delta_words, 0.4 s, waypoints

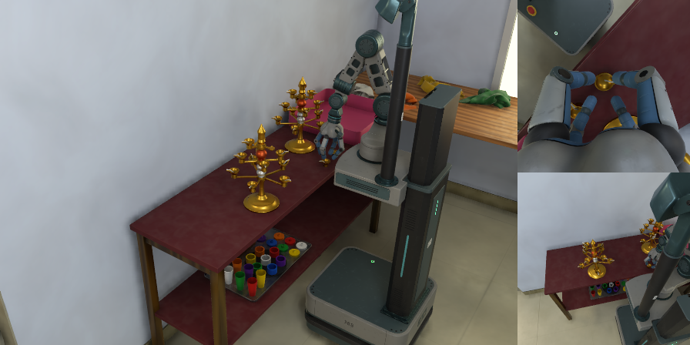R 312 1211 2210, -13 99 -8, -82 -6 56, 46, tips 0 -33 157, 33 0 157, 0 33 157, -32 0 157. Base. Camera 1273, 0 51 86, 100 0 0

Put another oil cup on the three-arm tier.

R left 4 down 24 near 2 tipnear 1 cw 1 open 1i500500500m500500500r501500500 B500500500
